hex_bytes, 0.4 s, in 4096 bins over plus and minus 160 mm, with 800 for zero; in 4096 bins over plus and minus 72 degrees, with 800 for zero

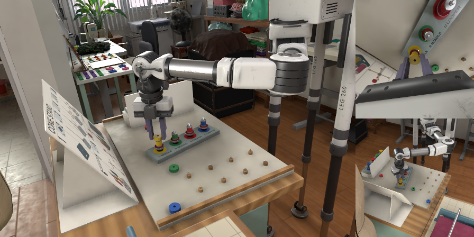R -105 419 760, 0 100 1, 99 0 -17, 28. Base. Camera 501, -4 44 90, 99 10 0

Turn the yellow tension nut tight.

7FF7FF8057FB7F7D12FFF800800800
